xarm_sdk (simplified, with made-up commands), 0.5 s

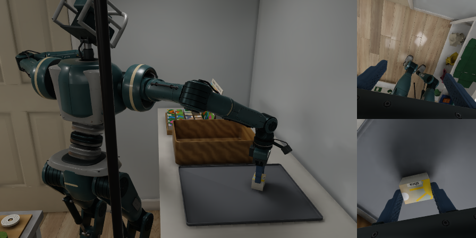R 58 -685 51, -1 0 -100, -100 8 1, 55. L 379 263 191, 0 0 -100, 42 -91 0, 110. Base. Camera -935 -716 630, 88 31 -35, 34 -94 1
right.set_servo_cartesian([58.2, -685.0, 50.7, 179.6, -0.3, -94.8])
right.set_gripper_position(423)
left.set_servo_cartesian([378.9, 262.6, 190.7, 179.9, 0.3, 24.9])
left.set_gripper_position(850)
base.move(0.0, 0.0, 0.0)

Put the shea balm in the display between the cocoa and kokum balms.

right.set_servo_cartesian([91.0, -661.0, 133.6, 179.7, -0.4, -73.3])
right.set_gripper_position(407)
left.set_servo_cartesian([378.8, 262.7, 190.8, 179.9, 0.3, 24.9])
base.move(0.1, 0.1, 0.0)
